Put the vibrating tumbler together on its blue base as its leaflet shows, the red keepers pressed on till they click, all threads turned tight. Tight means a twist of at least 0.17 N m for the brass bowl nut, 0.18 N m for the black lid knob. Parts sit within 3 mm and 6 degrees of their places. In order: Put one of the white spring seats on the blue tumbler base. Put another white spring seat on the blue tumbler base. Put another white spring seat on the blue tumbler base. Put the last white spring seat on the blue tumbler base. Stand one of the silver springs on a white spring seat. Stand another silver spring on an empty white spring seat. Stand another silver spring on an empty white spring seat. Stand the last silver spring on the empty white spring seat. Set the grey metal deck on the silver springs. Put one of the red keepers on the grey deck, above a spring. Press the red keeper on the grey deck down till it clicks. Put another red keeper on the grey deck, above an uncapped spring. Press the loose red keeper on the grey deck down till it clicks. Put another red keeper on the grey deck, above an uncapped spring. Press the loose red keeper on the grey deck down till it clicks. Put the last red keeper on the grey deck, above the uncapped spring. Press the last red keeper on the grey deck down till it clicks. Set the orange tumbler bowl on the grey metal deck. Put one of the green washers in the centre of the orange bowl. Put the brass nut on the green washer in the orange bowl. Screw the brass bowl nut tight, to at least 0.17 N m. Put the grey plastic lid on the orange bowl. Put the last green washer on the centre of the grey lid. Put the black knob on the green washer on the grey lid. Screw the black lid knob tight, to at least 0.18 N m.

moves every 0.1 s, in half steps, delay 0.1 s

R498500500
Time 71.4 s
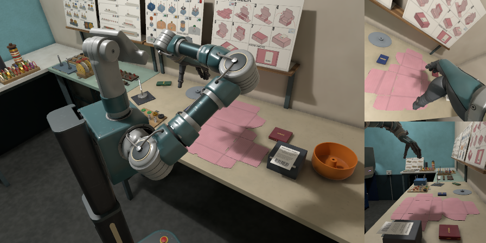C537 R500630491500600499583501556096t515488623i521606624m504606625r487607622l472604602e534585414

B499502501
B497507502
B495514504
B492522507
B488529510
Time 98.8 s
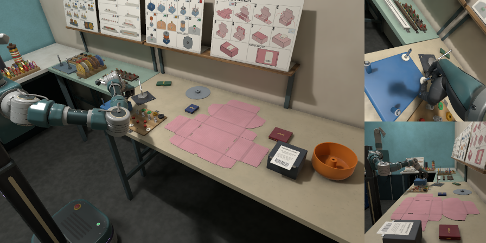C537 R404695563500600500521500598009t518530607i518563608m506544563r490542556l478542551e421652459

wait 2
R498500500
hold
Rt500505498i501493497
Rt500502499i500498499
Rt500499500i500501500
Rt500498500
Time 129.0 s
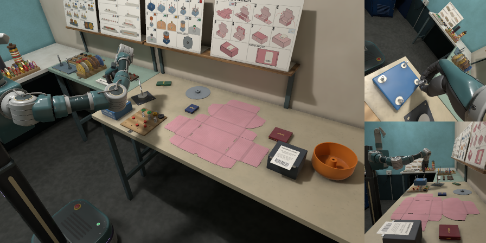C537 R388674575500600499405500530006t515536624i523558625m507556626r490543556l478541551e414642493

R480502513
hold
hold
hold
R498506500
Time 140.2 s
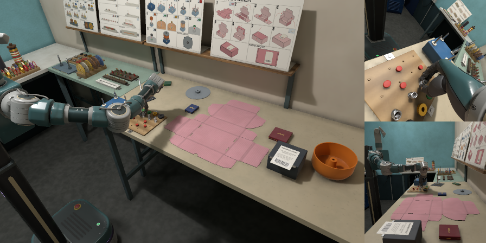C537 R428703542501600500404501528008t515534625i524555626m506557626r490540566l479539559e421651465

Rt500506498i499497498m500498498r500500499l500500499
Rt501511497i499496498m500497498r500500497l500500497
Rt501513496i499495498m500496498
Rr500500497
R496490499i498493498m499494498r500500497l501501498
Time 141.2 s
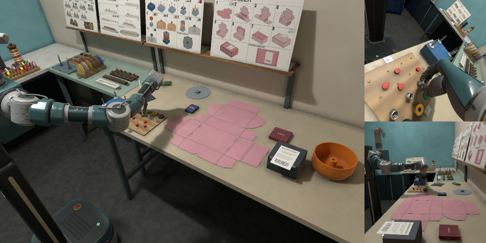C537 R427697543500600500404501529006t515535624i524555626m506557625r490540559l479540553e421649465

R480444515500520500500e507478491
R473432520500530500500
R462426527500542500500r499501499l500501499
R450428537500550500500
R440444548502552500500
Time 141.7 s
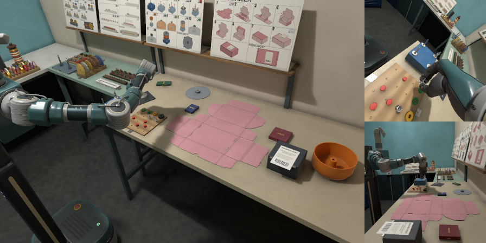C537 R420680549501600499417501556006t515535624i524555626m506557625r490541557l478541552e423644461

R433462555502550502500r500502499l500501499
R436480553502540502500
R443488546500528500500e499494522
R454494536500514500500e498492524
R466496525e497498522
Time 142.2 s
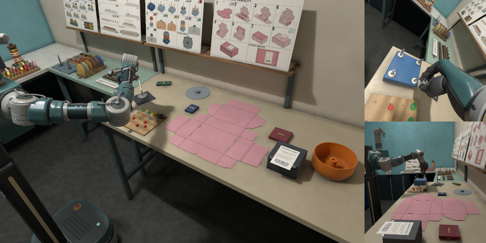C537 R405675562500600499438501579006t515535624i524555626m506557625r490543556l478542551e423642466

R480498513
hold
hold
hold
R498506500
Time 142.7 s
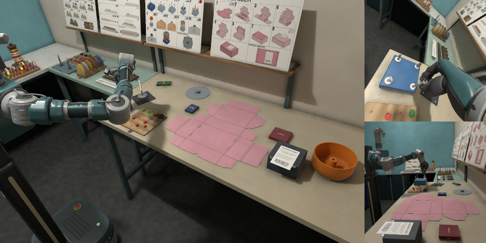C537 R403675564500600499439500579006t515535624i524555626m506557625r490543556l478542551e423643467

R498514500
R498516500
R498512500
R498510498
R498510498
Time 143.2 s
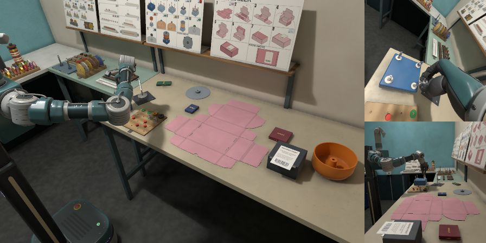C537 R403678563500600499438500579006t515535624i524555626m506557625r490543556l478542551e422644467

R498508500t500510497i499493497
R498508500
R496508499
R496508499
hold
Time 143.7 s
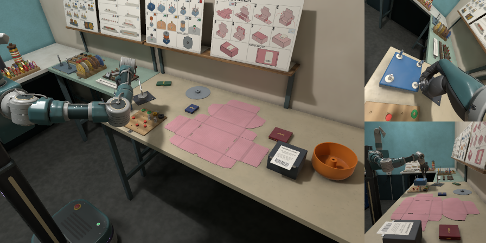C537 R403680563500600500439500579005t514535624i524553625m506557625r490543556l478542551e422645466

hold
R496506499
hold
hold
R496502499t503511497i498495498
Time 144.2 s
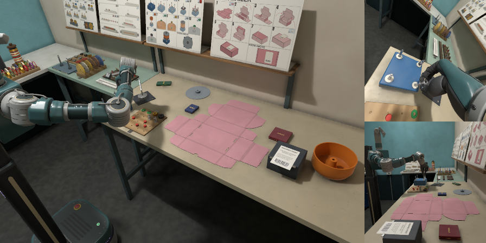C537 R403680563500600500439500579005t514535624i524553625m506557625r490543556l478542551e422645466

R496498499
R494496499
hold
R494498497
R496500497
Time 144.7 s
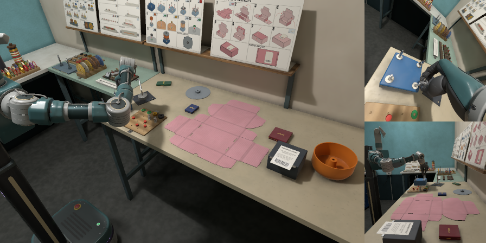C537 R403680563500600499438500579006t515535624i524554625m506557625r490543556l478542551e422645466

R496502499
R498504500
R498508500
R498508500
R498508500
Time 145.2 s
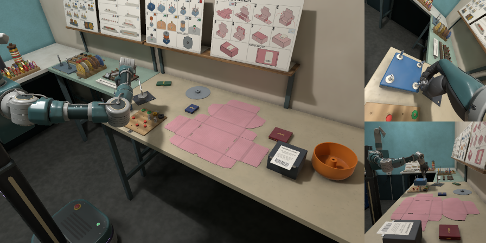C537 R403680563500600500438500579005t515535624i524554625m506556625r490543556l478542551e422645466

hold
hold
hold
R500502498
R500498498
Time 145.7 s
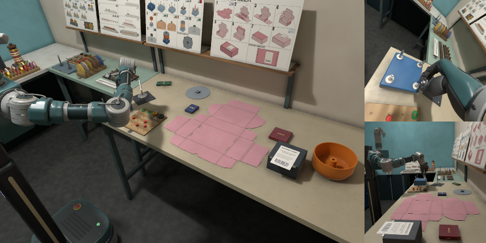C537 R403680563500600500438500579005t516535624i524555625m506556625r490543556l478542551e422645466

R500496500
hold
R496494499
hold
hold
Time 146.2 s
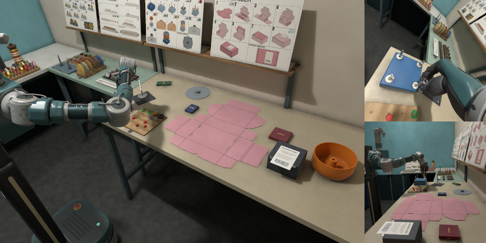C537 R403680563500600499438500579005t516535624i524555625m506557625r490543556l478542551e422645466

Rt500511497
hold
R498502500
hold
R496504499
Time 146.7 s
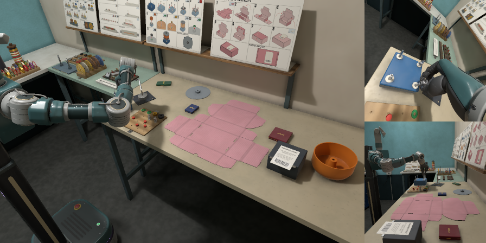C537 R403680563500600499438500579005t515535624i524555625m506557625r490543556l478542551e422645466

R496504499
hold
R498502500
hold
hold
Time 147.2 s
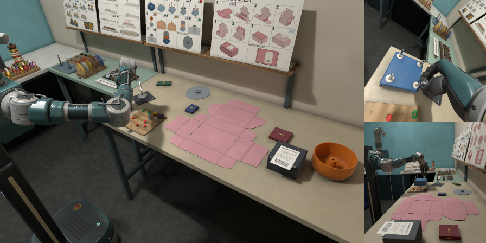C537 R403681563500600499438500579005t515535624i524555625m506557625r490543556l478542551e422646466

hold
R496508499
R496520499
R498526500
R498524500
R498522500
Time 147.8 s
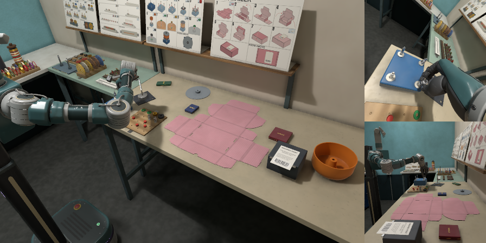C537 R403686563500600499438500579005t515535624i524555625m506557625r490543556l478542551e422648466

R496518499
R498514500
R496510499
R498506500
hold
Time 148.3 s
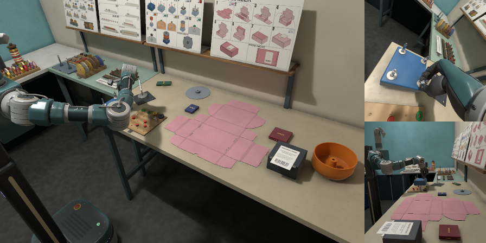C537 R403689563500600500438500579005t515535624i524554625m506557625r490543556l478542551e421649465

hold
Rt501508497i499495498m500496498
Rt500503499i500498499m500499499
Rt500499500i500501500m500501500
R496500499t500499500i500502500m500502500
R496488499t500498500i500502500m500502500
R496474499t500498500i500503500m500503500
R496456499t500495500i500508500m500506500r500499501l500499501
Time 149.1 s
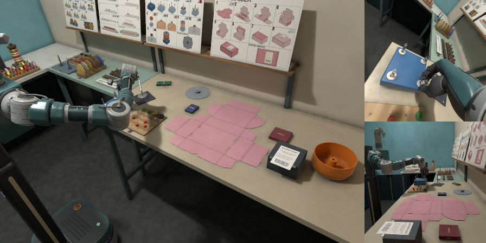C537 R403687563500600499438500579011t514532624i524557625m506559625r490543556l478542551e421648466

R496450499t500493500i500510500m500508500r500499502e506476503
R498456500t500495500r500498506l500499504
R498470498500502500500r500499504l501498506
R498480498t501499500r500497504
R503484494r500499505l500500503
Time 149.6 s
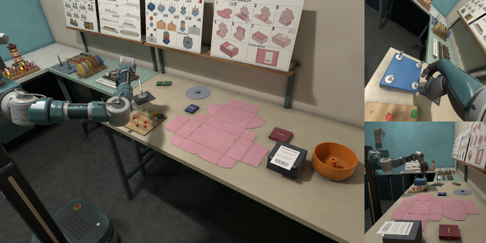C537 R403678563500600500439500579026t514526624i524567625m506567625r490541561l478540557e423644466

R516490484l500500502
R533494470
R549498457500502498500r500500502l501499502
R560498446500504498500r500500501
R572502436500504500500
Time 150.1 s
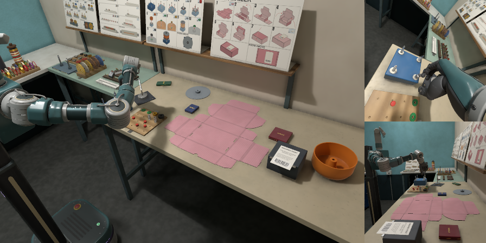C537 R413676555501600500440500580026t515526624i524567625m506567625r490540566l479539559e424643458

R579510431500504500500e502492442
R576530434500504500500e500496445
R569548441
R554560451498502500500
R542558464
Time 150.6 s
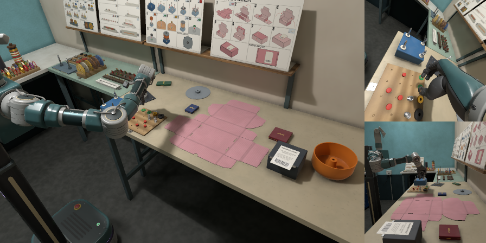C537 R433685539500600500443500582026t515526624i524567625m506567625r490540566l479539560e423644445

R528550474
R519536481
R510520489
hold
hold
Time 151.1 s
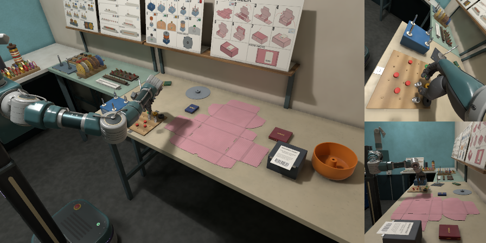C537 R438694535500600499443501582026t515526624i524567625m506567625r490540566l479539560e423646442

hold
R496514501
R495528503
R495532503
R495524503
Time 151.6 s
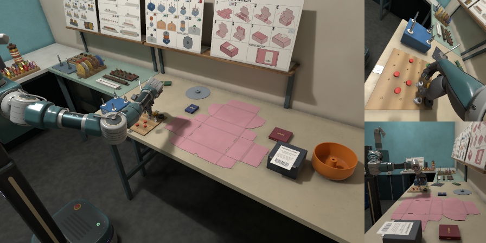C537 R437698535500600499443501582026t515526624i524567625m506567625r490540566l479539560e422648443

R496518501
R496512499
R498510500
R498510500
R498508500
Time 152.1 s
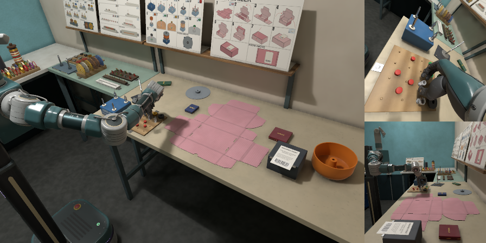C537 R437702535500600499443501582026t515526624i524567625m506567625r490540566l479539560e422649443

R496502499
hold
hold
Rt500503500i500498500m501498500
Rt500505500i500496500m501496500
Rt500505500i500496500
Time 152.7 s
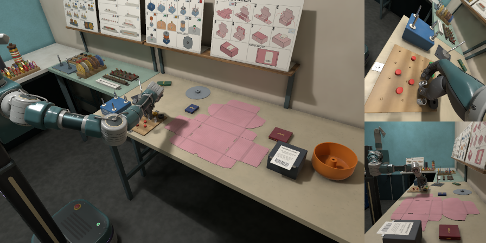C537 R437703535500600499443501582022t515528624i524565625m507565625r490540566l479539560e422649443

Rt500505500i500495500m500496500
Rt500505500i500495500m500496500
Ri500495500m500496500
Rt500505500i500495500m500496500
Rt500505500i500495500m500496500
